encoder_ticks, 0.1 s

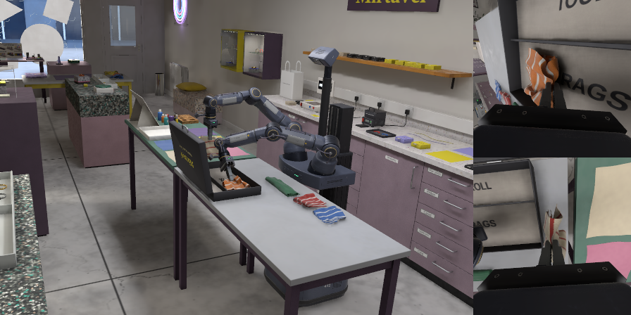R joints 13 44 24 54 -36 87 8, 600 -292 1041, 0 0 -100, 0 -100 0, 3. L joints -30 87 -10 31 -44 97 35, 609 44 885, 0 68 -74, 0 -74 -68, 4. Torso joints 517. Base. Camera 1657 2207 1774, -43 -85 -30, -90 44 4
2191,2545,2318,2664,1634,3042,2138,3,1707,3033,1936,2401,1552,3146,2451,4,517,0,0,2048

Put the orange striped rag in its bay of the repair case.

2191,2545,2318,2664,1634,3042,2139,0,1706,3039,1939,2393,1555,3146,2451,0,517,0,0,2048
